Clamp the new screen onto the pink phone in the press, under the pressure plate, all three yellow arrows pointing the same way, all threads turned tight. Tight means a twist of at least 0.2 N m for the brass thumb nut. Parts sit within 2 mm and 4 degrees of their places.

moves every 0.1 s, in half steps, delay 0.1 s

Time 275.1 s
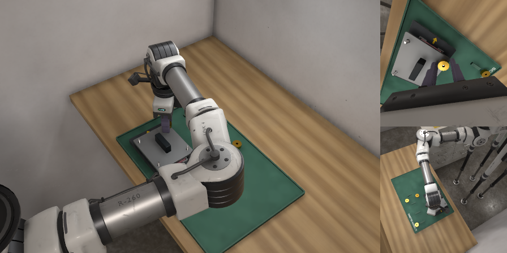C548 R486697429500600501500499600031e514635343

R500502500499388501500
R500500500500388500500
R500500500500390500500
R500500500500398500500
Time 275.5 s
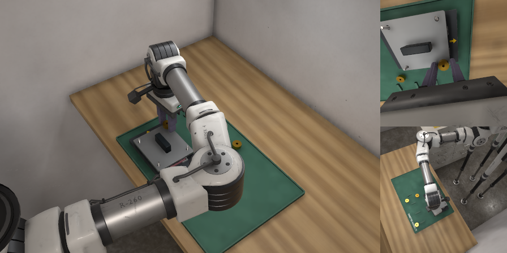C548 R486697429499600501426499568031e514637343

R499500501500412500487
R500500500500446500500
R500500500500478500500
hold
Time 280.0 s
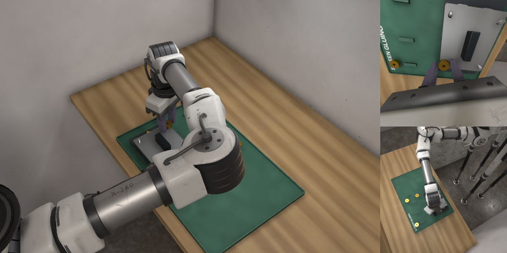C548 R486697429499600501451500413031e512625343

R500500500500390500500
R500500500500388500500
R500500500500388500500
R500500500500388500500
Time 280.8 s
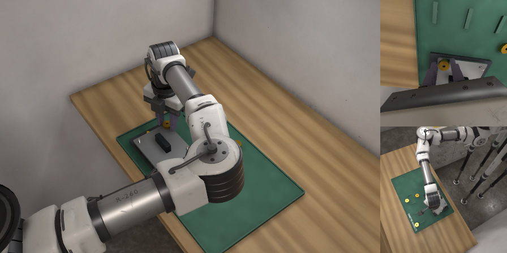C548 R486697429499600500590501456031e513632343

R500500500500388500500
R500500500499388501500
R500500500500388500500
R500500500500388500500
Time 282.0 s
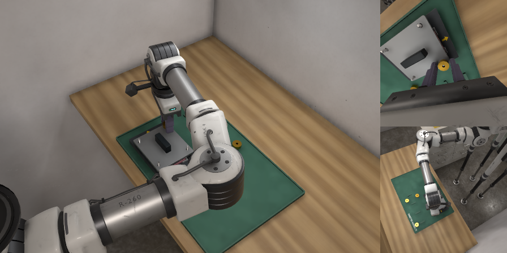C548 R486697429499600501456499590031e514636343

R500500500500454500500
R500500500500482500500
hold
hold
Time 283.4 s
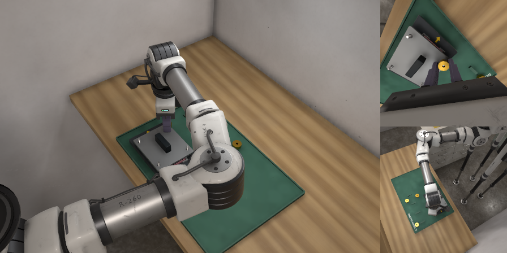C548 R486697429499600501507499600024e514636343

R500500500500612500500
R500500500500612500500
R500500500500612500500
R500500500500612500500
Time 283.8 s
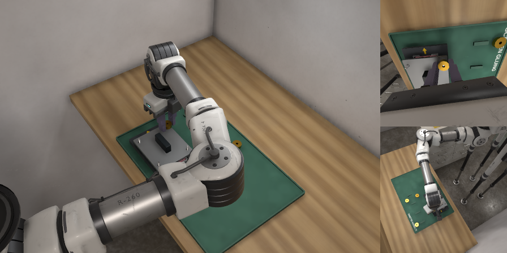C548 R486697429500600501578500562024e514634343

R500500500500612500500e500500500
R500500500500612500500
R500498500500612500500
R500498500500612500500
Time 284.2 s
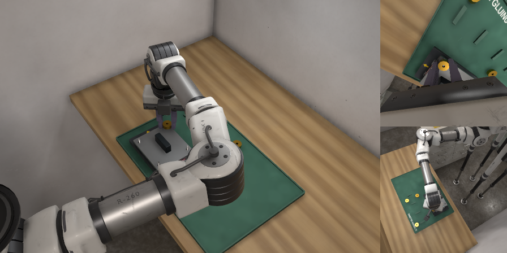C548 R486697429500600501599501484024e513633343

R500498500500612500500
R500498500500612500500
R500498500500614500500
R500498500500612500500
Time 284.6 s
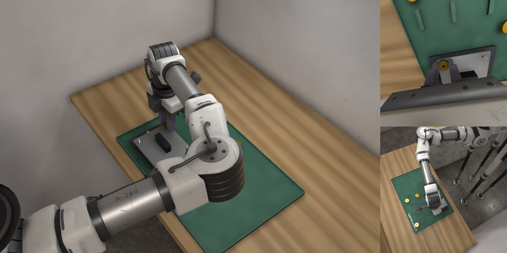C548 R486697429499600501554501416024e513631343

R500498500501612499500
R500498500501612499500
R500498500500610500500
R500498500500596500500
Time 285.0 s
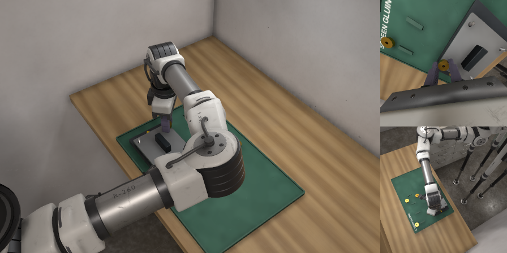C548 R486698429500600501475501403024e512627343

R500498500500578500510
R500498500500546500507
R500498500500518500500
hold
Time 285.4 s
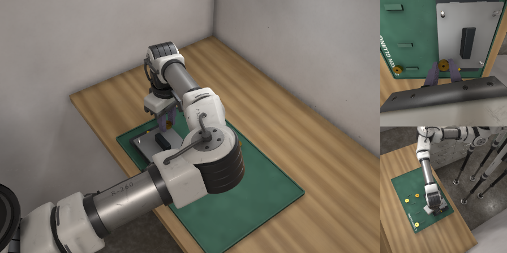C548 R486698429500600501433500425027e512625343

R500500500500502500500
hold
hold
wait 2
R500500500500468500500
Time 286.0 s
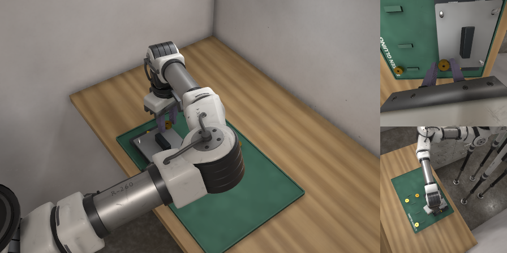C548 R486697429500600501432500427031e512625343

R500500500500436500500
R500500500500412500500
R500500500500396500500
R500500500500390500500
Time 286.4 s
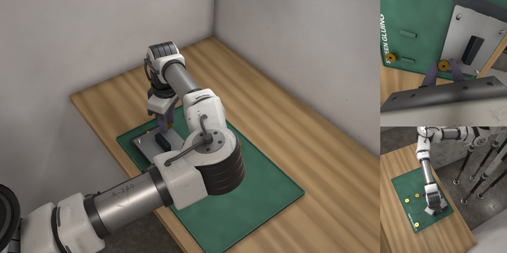C548 R486697429500600501467501406031e512626343

R500500500500388500500e504522498
R500500500500388500500
R500500500500388500500
R500500500500388500500
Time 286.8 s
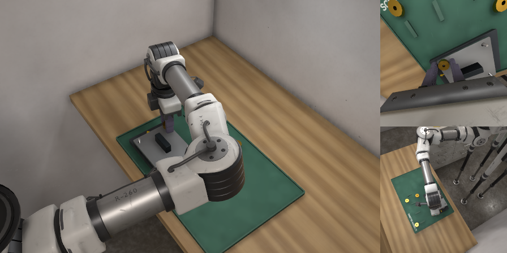C548 R486697429499600501547501412031e513630343

R500500500500388500500
R500500500500388500500
R500500500500388500500
R500500500500388500500
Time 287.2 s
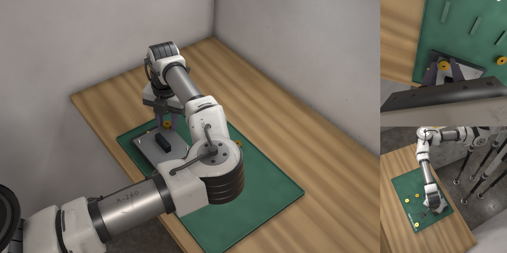C548 R486697429499600501597501475031e513632343

R500502500500390500500
R500502500500390500500
R500500500500388500500
R500498500500388500500
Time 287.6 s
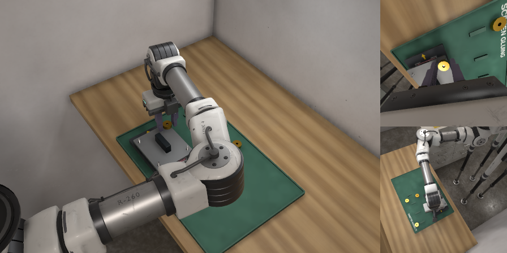C548 R486698429499600501584500555031e514634343

R500500500500388500500
R500500500500388500500
R500500500500388500500
R500500500500388500500
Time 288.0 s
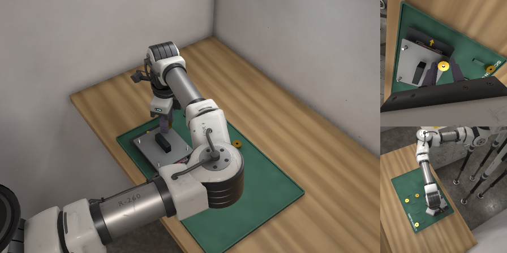C548 R486697429499600501516499599031e514635343

R500500500500390500500e500512503
R500500500500404500500
R500500500500422500487
R500500500500454500500
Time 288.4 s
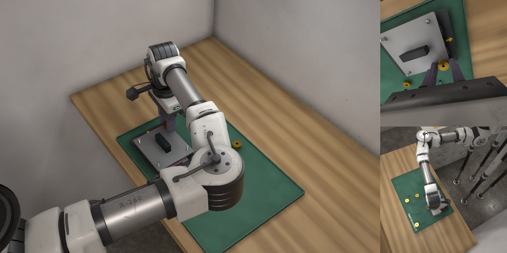C548 R486697429499600501441499581031e514637343

R500500500500482500500
R500500500500496500500
hold
hold
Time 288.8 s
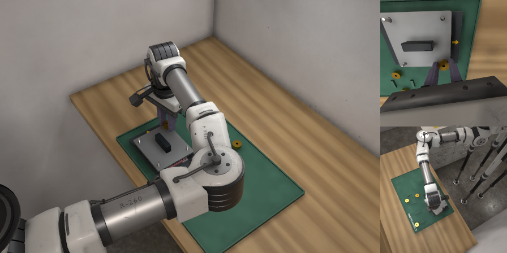C548 R486697429499600501425499566025e514637343

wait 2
R500500500500530500500
R500500500500564500500
R500500500500588500500
R500500500500602500500
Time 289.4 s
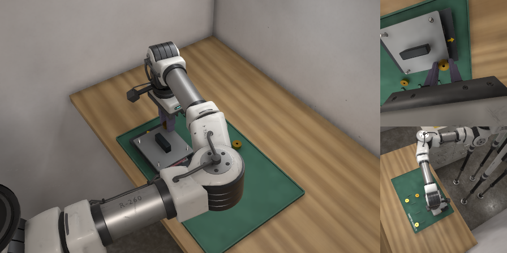C548 R486697429499600501449499586024e514637343

R500500500500610500500
R500500500500612500500
R500500500500612500500
R500500500500612500500
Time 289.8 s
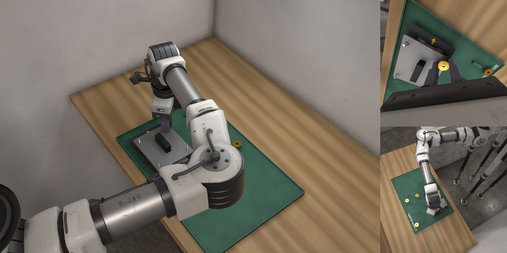C548 R486697429500600501527499596024e514635343

R500500500500612500500e500500500
R500500500500612500500
R500500500500612500500
R500500500500612500500
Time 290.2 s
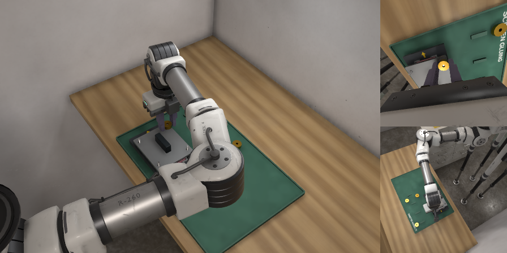C548 R486697429500600501590500544024e514635343

R500500500500612500500
R500500500500612500500
R500500500500612500500
R500500500500612500500
